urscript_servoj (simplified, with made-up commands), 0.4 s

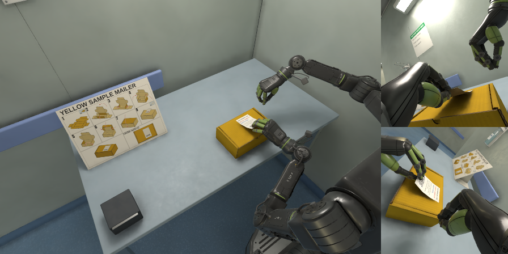R joints 78 38 -69 71 110 -68 -49, 577 -138 918, 3 16 -99, 24 96 16, 0, tips 13 40 123, 22 48 125, 4 49 125, -12 51 122, -28 53 109. L joints 22 2 -63 106 -72 -79 79, 491 -24 904, 88 6 -48, -45 -25 -86, 0, tips 15 -39 124, 21 -50 124, 4 -55 126, -13 -60 121, -28 -49 109. Torso joints 340. Base. Camera 55 576 1687, 58 -32 -75, -53 -84 -5
right: servoj([1.3608, 0.6600, -1.1978, 1.2369, 1.9274, -1.1859, -0.8633])
right: rq_move(255)
right: set_thumb([0.013, 0.040, 0.123])
right: set_index([0.022, 0.048, 0.125])
right: set_middle([0.004, 0.049, 0.125])
right: set_ring([-0.012, 0.051, 0.122])
right: set_little([-0.028, 0.053, 0.109])
left: servoj([0.3848, 0.0301, -1.0974, 1.8481, -1.2567, -1.3843, 1.3759])
left: rq_move(255)
left: set_thumb([0.015, -0.039, 0.124])
left: set_index([0.021, -0.050, 0.124])
left: set_middle([0.004, -0.055, 0.126])
left: set_ring([-0.013, -0.060, 0.121])
left: set_little([-0.028, -0.049, 0.109])
set_torso([0.340])
set_base([0.000, 0.000, 0.0000])

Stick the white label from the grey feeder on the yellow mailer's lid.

right: rq_move(253)
right: set_thumb([0.014, 0.042, 0.122])
right: set_index([0.022, 0.051, 0.125])
right: set_middle([0.004, 0.049, 0.124])
left: servoj([0.3567, 0.0421, -1.1146, 1.8240, -1.2878, -1.3820, 1.4250])
left: set_thumb([0.015, -0.045, 0.122])
left: set_index([0.020, -0.044, 0.122])
left: set_middle([0.004, -0.054, 0.126])
left: set_ring([-0.013, -0.059, 0.121])
